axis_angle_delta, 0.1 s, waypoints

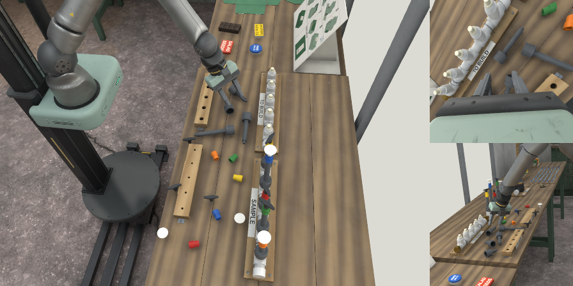R 598 65 92, 42 -13 -90, -71 -66 -23, 46. Camera 700 -746 959, -13 57 -81, 99 15 -5

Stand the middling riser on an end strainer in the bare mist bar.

position: -1.3 0.5 -1.9; rotation: 0.19 0.19 -0.96 9.3
